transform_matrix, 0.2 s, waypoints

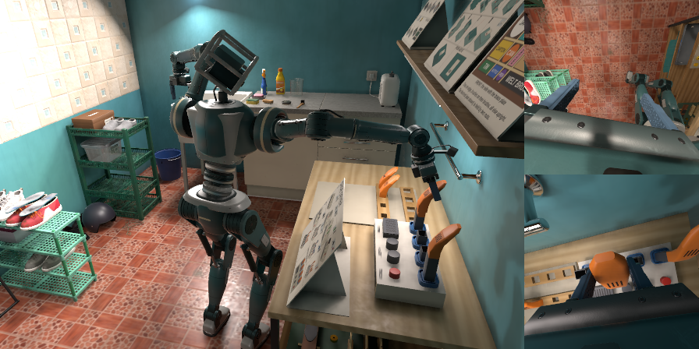R 28 -829 289, 12 -40 -91, -97 -25 -1, 53. L 314 474 412, 0 0 -100, 0 -100 0, 110. Base. Camera -1168 -870 870, 78 45 -43, 49 -87 -3
right matrix: 0.227 -0.967 0.115 0.028 -0.882 -0.254 -0.396 -0.829 0.412 -0.012 -0.911 0.289; gripper: 0.053
left matrix: 1.000 -0.002 0.000 0.314 -0.002 -1.000 0.001 0.474 0.000 -0.001 -1.000 0.412; gripper: 0.110
base: 0.000 0.000 0.000

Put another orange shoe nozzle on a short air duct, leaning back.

right matrix: 0.242 -0.965 0.100 -0.034 -0.896 -0.261 -0.359 -0.865 0.372 -0.003 -0.928 0.263; gripper: 0.043
left matrix: 1.000 -0.002 0.000 0.314 -0.002 -1.000 0.002 0.475 0.000 -0.002 -1.000 0.411
